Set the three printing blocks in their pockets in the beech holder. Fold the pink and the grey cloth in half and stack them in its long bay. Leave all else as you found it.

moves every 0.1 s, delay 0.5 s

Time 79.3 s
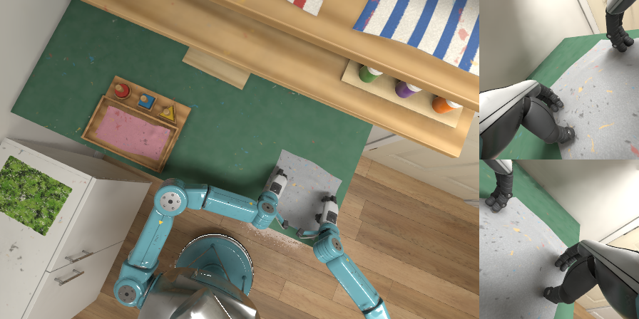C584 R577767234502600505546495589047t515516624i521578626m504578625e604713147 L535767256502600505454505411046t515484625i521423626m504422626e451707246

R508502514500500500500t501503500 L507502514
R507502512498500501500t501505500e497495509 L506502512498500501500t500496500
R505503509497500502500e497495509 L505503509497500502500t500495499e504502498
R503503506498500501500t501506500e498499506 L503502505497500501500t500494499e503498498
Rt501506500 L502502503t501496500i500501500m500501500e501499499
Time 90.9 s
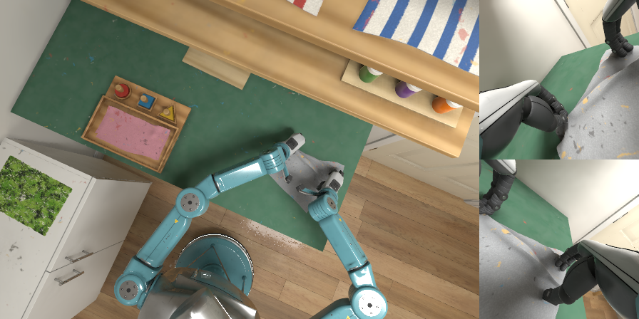C584 R583767260503600504573495569051t515512625i521578626m505578625e591711174 L552766294510599510428514432000t515457623i521449625m504448626e464724241

Rt500506499i500497500
Rt500503500m500498500
Rt500501500
hold
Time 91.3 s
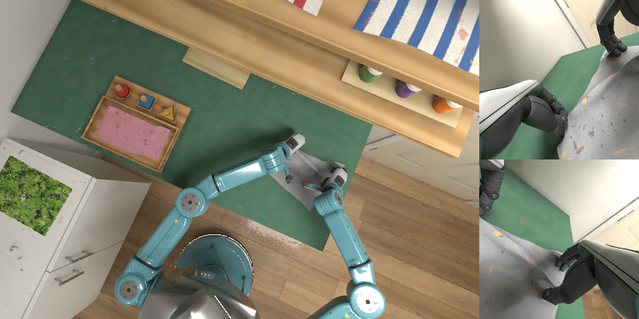C584 R585767262500600501573500569046t515515624i521575625m505577625e590711175 L552766294510599510428514432000t515457623i521449625m504448626e464724241

hold
Rt500505500i500497500m500498500
R500502500t501511498i500493499m500496500
Rt501517496i500490498m500494499
Rt501517496i500490498m500493499
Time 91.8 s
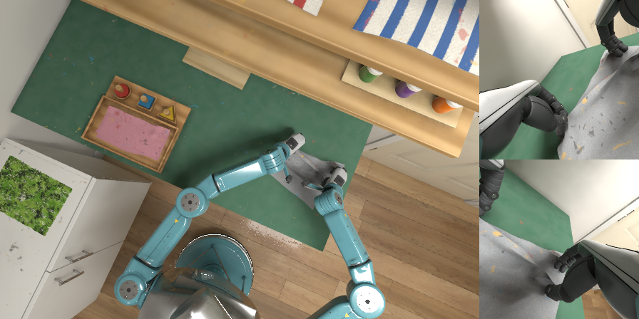C584 R586768262500600501573499569037t515520624i521571625m505573625e590711175 L552766294510599510428514432000t515457623i521449625m504448626e464724241

Ri500493499m500494499
Rt500506499i500495499m500494499
R500498500t500505499i500496499m500495499
R500494500i500496499m500495499 L500499500
R500489500t500504499i500496499m500496500 L500494500
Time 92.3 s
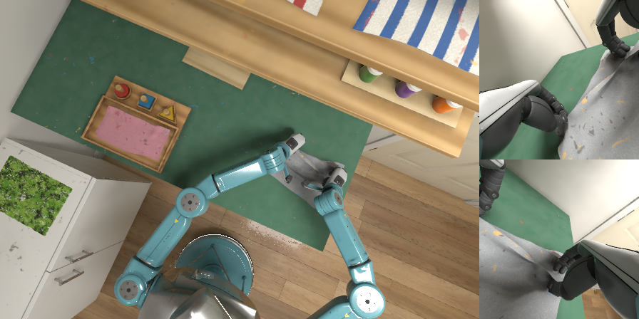C584 R586768262500600501573499569018t516533622i521563623m505569624e590711175 L552766294510599510428514432000t515457623i521449625m504448626e464724241

R500484500t500504499i500496499m500496500e498489499 L500487500
R500481500t500505499i499496499 L500482500
R500480500t501506499i499495499m500497500 L500481499
R500486500i499494499 L500486499
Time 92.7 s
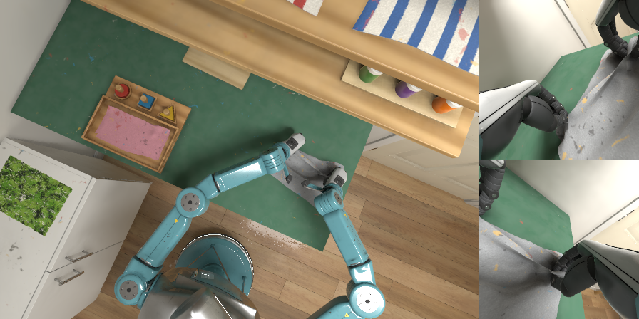C584 R586767262500600501573499569003t516541620i521556622m505561623e590711175 L552766294510599510428514432000t515457623i521449625m504448626e464724241

R500493500t501507498i500493498m500498500 L500493500
Rt501508498i500492498m500497500
hold
Rt501509497i500491497m500497499
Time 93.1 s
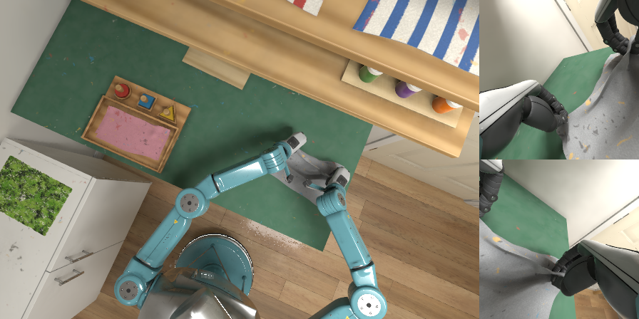C584 R586760262500600501573499569000t516542621i520556623m505557623e590707174 L552760294510599510428514432000t515457623i521449625m504448626e464721241

Rt501510497i499490497m500496499
hold
Rt501511496
Ri500489496m500496498
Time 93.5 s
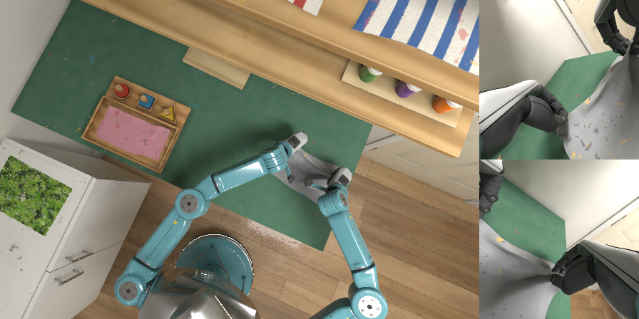C584 R586758262500600501573499569000t516542622i521555624m505556624e589706174 L552758294510599510428514432000t515457623i521449625m504448626e465720241

Rt501512495
hold
Rm500496498
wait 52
R496487497 L497486498499500502500
R492473494 L495473496497500503500
R490465492 L493466495497500503500
R490467492 L493467495497500503500
R491468493e496483497 L494467495497500503500
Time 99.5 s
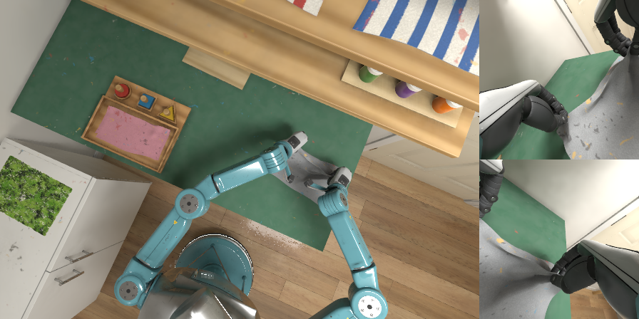C584 R586758262500600501573499569000t516541622i522555625m504555624e589706174 L552758294510599510428514432000t515457623i521449625m504448626e465720241

R490468493499500500500e494482497 L494467495497500503500
R488468494e493484499 L491468495497500504500
R485470495e493484501 L488471497497500504500
R480473498 L483473499e492483503
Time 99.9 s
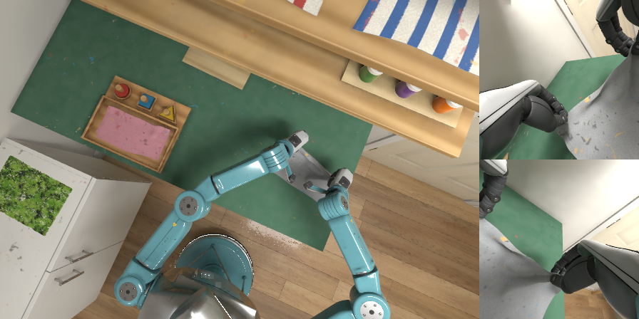C584 R583747260501600501573499569000t516541622i522555625m504555624e589701172 L550747292507600506428509432000t515457623i521449625m504448626e466713239

R474476501 L475476501499500502500e466487524
R467481505499499501500 L465482505499499501500e453492534
R463485507499499501500 L461486506
R460485509500499500500 L458486508500499500500
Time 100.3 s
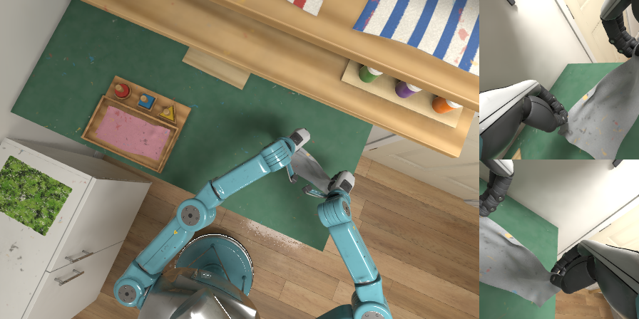C584 R578734257500600500573499569000t516541622i522555625m504555624e586694172 L546733290502600502427502431000t515457623i521449625m504448626e473704230

R457486509 L455486508500498500500
R457487509500499500500 L455487508
R457488510500499500500e469490515 L456487508499499500500
R457488510500499500500 L456487508
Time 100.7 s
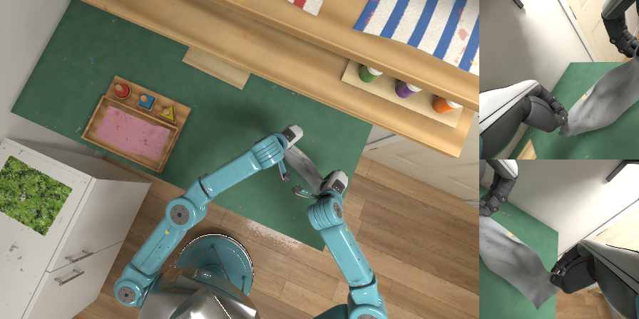C584 R566724258500600500572500569000t516541622i522555625m504555624e579689176 L535724291500600500428500431000t515457623i521449625m504448626e455700242

R457487509500499500500 L456487508499499500500
R457487509500498500500 L456488509
R460488509 L459489508500499501500e469495501
R475493506 L474492505
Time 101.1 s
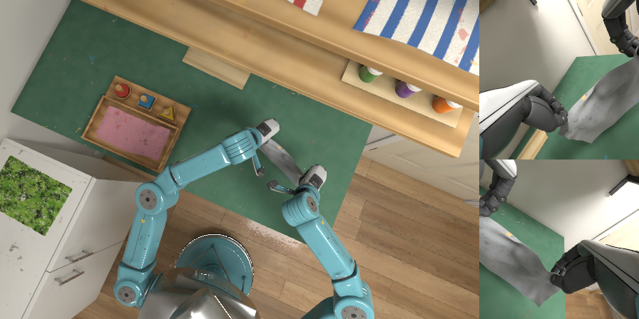C584 R548718261500600500571500570000t516541622i522555625m504555624e567685184 L516718294500600501429501430000t515457623i521449625m504448626e437699249

R491497502 L491497501
R501500500 L501500500
hold
hold
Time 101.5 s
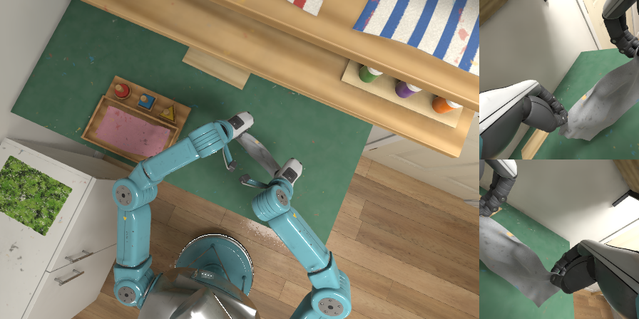C584 R530713265500600500570500572000t516541622i522555625m504555624e551682190 L497713298500600500430501429000t515457623i521449625m504448626e422698250

hold
hold
hold
hold
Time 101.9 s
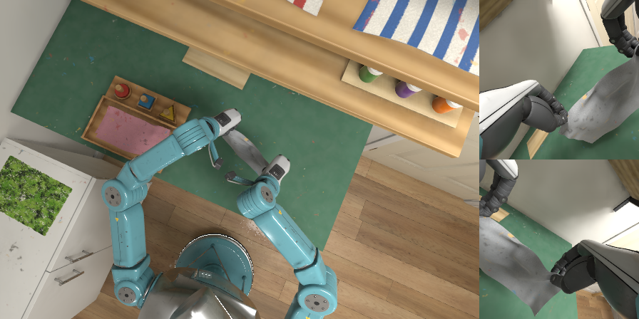C584 R525712266500600500570500572000t516541622i522555625m504555624e549682190 L493712298500600500430500429000t515457623i521449625m504448626e421698250

hold
hold
hold
hold
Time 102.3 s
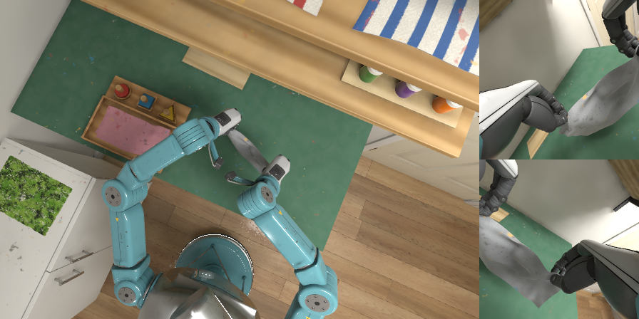C584 R525712266500600500570500572000t516541622i522555625m504555624e549682190 L493711298500600500430500428000t515457623i521449625m504448626e421698250

hold
hold
hold
hold
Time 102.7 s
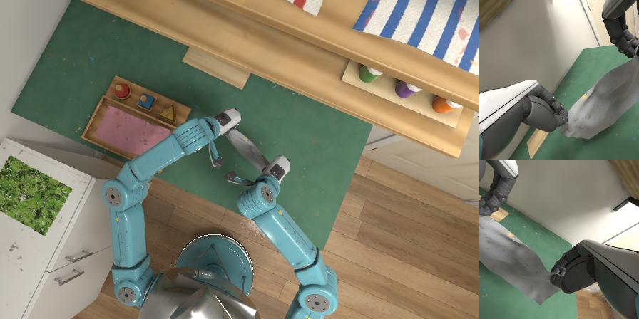C584 R525712266500600500570500572000t516541622i522555625m504555624e549682190 L493711298500600500430500428000t515457623i521449625m504448626e421698250

hold
hold
hold
hold
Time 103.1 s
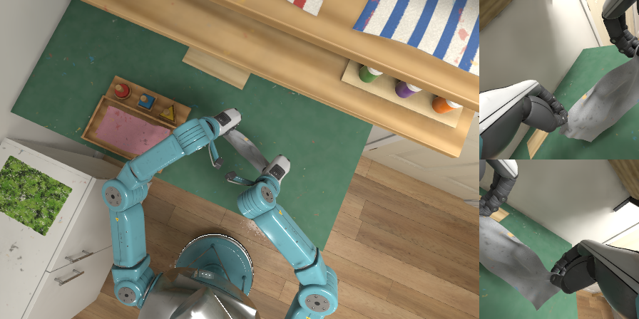C584 R525712266500600500570500572000t516541622i522555625m504555624e549682190 L493711298500600500430500428000t515457623i521449625m504448626e421698250

hold
hold
hold
hold
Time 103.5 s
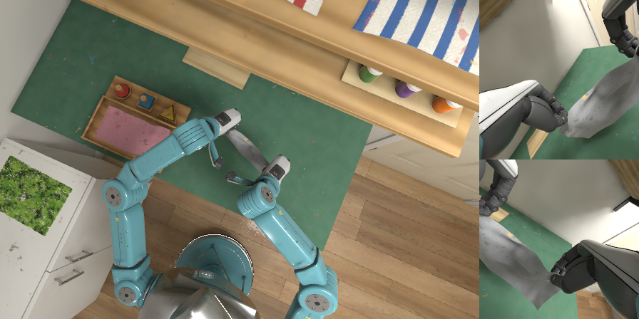C584 R525712266500600500570500572000t516541622i522555625m504555624e549682190 L493711298500600500430500428000t515457623i521449625m504448626e421698250

hold
hold
hold
B500501501
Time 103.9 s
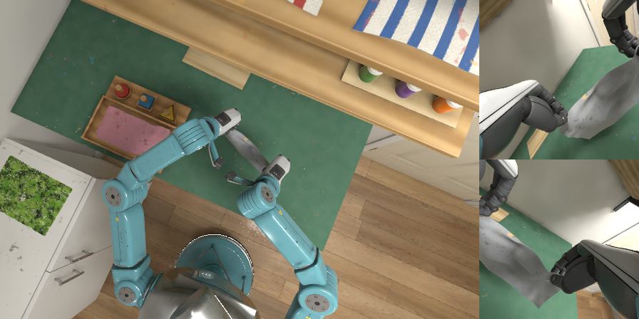C584 R525712266500600500570500572000t516541622i522555625m504555624e549682190 L493711298500600500430500428000t515457623i521449625m504448626e421698250

B501508508
B503520521
B505534535
L496501502499500499500 B506546547
B507555556
L498500500 B507559560
B507559561
B506555557
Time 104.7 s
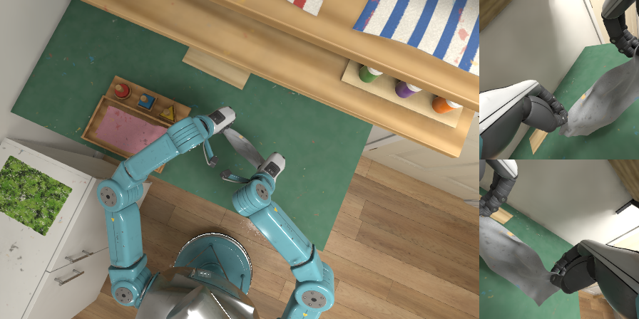C584 R515712271500600500567500575000t516541622i522555625m504555624e538682199 L482711302499600501433500426000t515457623i521449625m504448626e407698252

B506547549
B505536538
B503523524
B501509510
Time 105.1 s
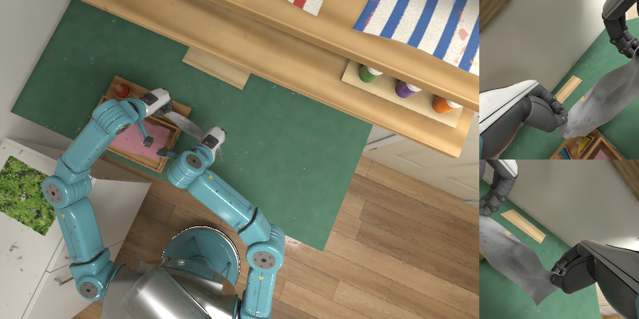C584 R467712290500600500553500585000t516541622i522555625m504555624e502682224 L429712315500600500447500415000t515457623i521450625m504448626e363698252

hold
hold
hold
hold
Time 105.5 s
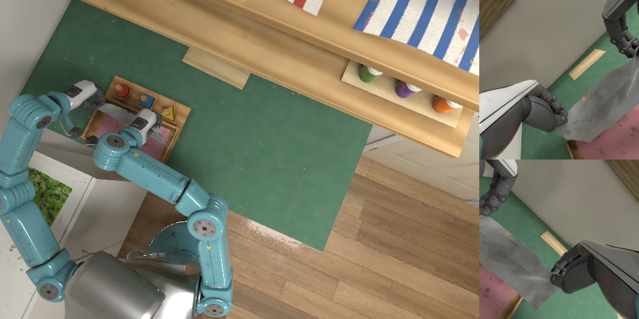C584 R428712299501600500541500591000t516541622i522555625m504555624e475682236 L386712318501600500459500409000t515457623i521450625m504448626e334698247

hold
hold
hold
hold
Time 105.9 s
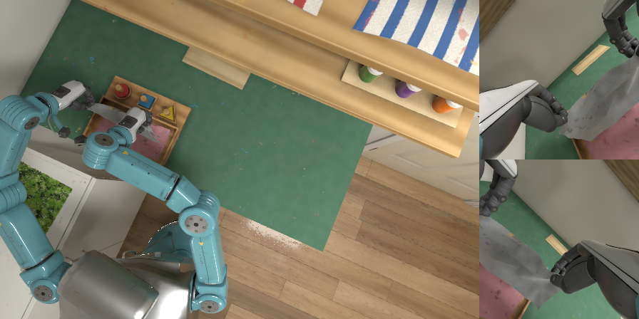C584 R427712299500600500540500592000t516541622i522555625m504555624e475682236 L385712318500600500460500408000t515457623i521450625m504448626e334698247

hold
hold
hold
hold
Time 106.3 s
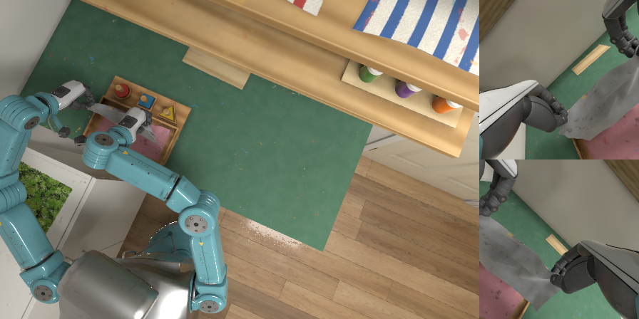C584 R426712299500600500540500592000t516541622i522555625m504555624e475682236 L385712318500600500460500408000t515457623i521450625m504448626e334698247

hold
hold
hold
hold
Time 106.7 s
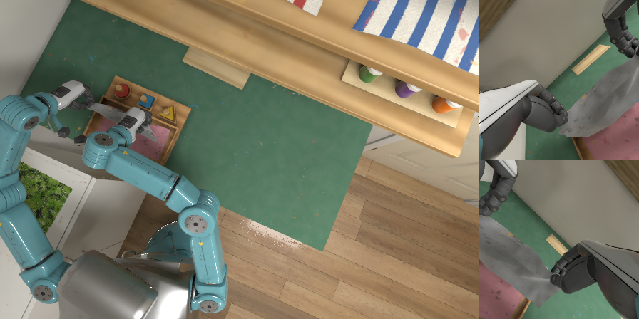C584 R426712299500600500540500592000t516541622i522555625m504555624e475682236 L384712318500600500460500408000t515457623i521450625m504448626e334698247

hold
hold
hold
hold
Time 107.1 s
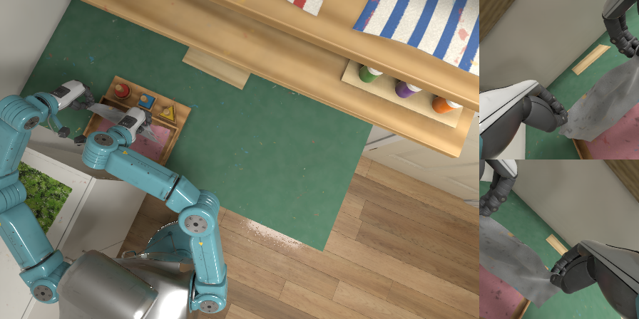C584 R426712299500600500540500592000t516541622i522555625m504555624e475682236 L384712318500600500460500408000t515457623i521450625m504448626e334698247

hold
hold
hold
R499515512 L499511511
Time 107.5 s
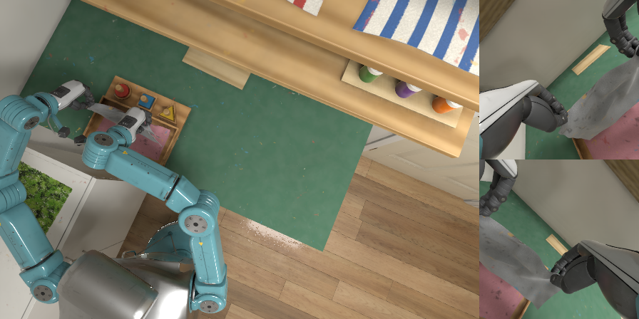C584 R426712299500600500540500592000t516541622i522555625m504555624e475682236 L384712318500600500460500408000t515457623i521450625m504448626e334698247

R498530523 L499523523
R497539529 L499530529
R498537527e490528515 L499527526
R498531517e497523510 L499524516
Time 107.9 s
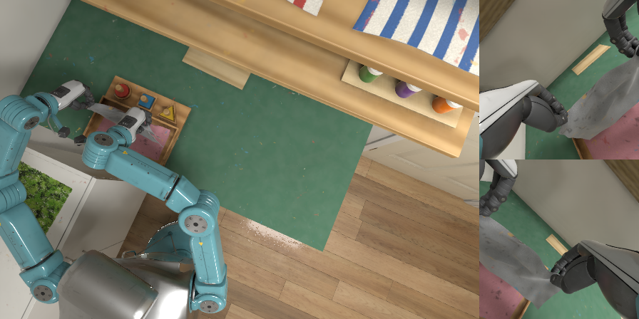C584 R426712299500600500540500592000t516541622i522555625m504555624e475682236 L384712318500600500460500408000t515457623i521450625m504448626e334698247

R498527508 L499523508
R498522499 L497521500
R497517494 L496516494
R496514490 L495514489
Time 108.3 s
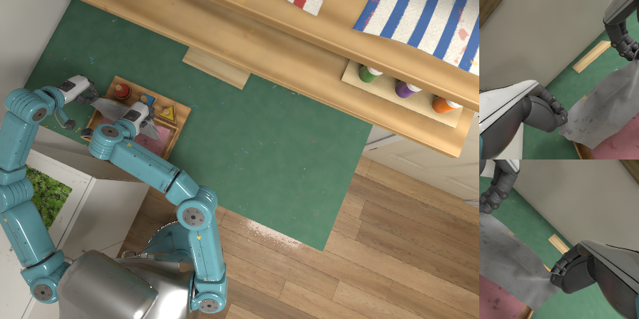C584 R425724308500600499540501592000t516541622i522555625m504555624e471692242 L384721327500600499460499408000t515457623i521450625m504448626e339703251

R495514489 L495513488
R495513488 L495513489
R495512490 L496512491
R499511497 L498512497e493503497
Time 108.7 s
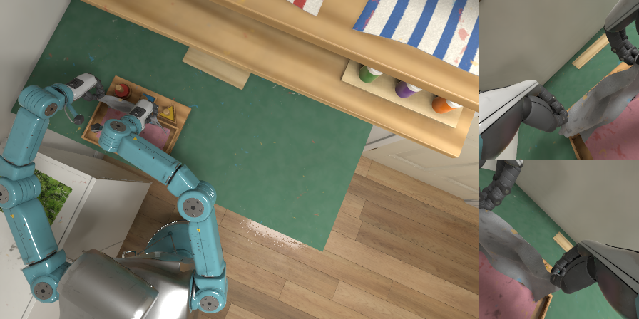C584 R424735311500600500540500592000t516541622i522555625m504555624e473697244 L383730329500600500460500408000t515457623i521450625m504448626e335708251

R502510503 L501511502
R502506504 L502506503
hold
hold
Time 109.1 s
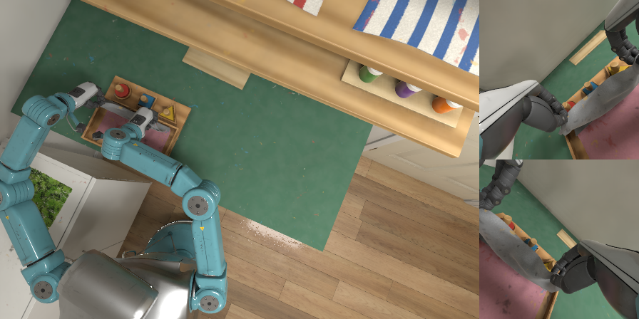C584 R422740306500600500540500592000t516541622i522555625m504555624e475698245 L381736325500600500460500408000t515457623i521450625m504448626e328712249

hold
L500500500
R500500500
hold
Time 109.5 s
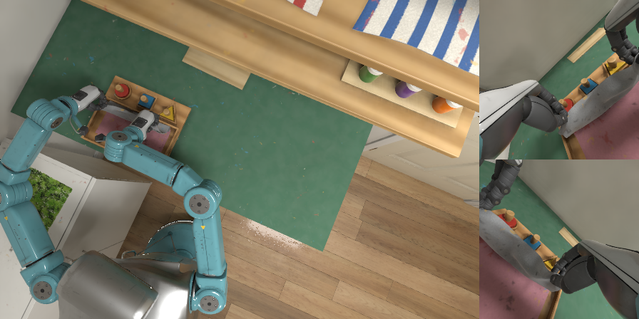C584 R422744307500600500540500592000t516541622i522555625m504555624e475700245 L381739325500600500460500408000t515457623i521450625m504448626e328712249

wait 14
R497505494 L497506493
R495511489 L494513486
R494513486 L491517483
R494513486 L492517483
R494513486 L493516484
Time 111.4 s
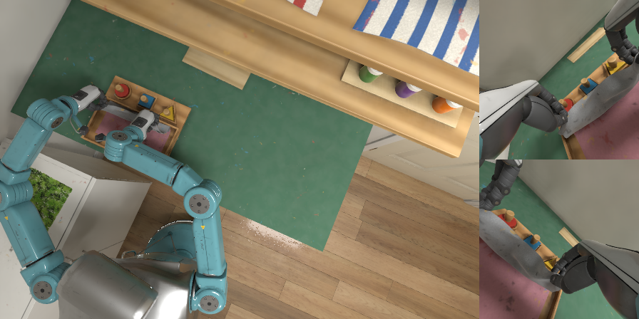C584 R422744307500600500540500592000t516541622i522555625m504555624e475699245 L381739325500600500460500408000t515457623i521450625m504448626e328712249

R494513487 L493516484
R494512488 L493515485
R494512488 L493515486
R495512488e499500500 L494514487
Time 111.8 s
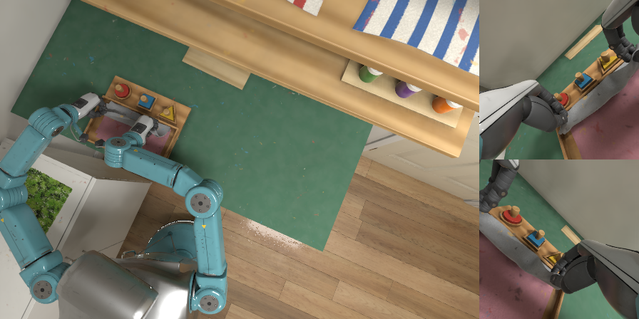C584 R420749301500600500540500592000t516541622i522555625m504555624e476701246 L378745318500600500460500408000t515457623i521450625m504448626e320716245

R495512489 L494514487
R495510490 L494513488
R496509491 L495512489
R497508492 L496511490e491501492
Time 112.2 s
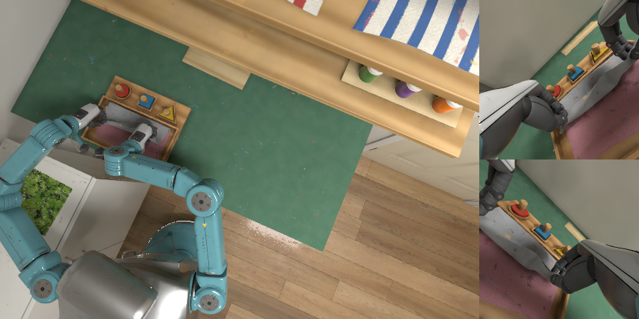C584 R418754296500600500540500592000t516541622i522555625m504555624e476703246 L375752312500600500460500408000t515457623i521450625m504448626e313720241

R497508493 L496510491
L498505495
hold
R500500500
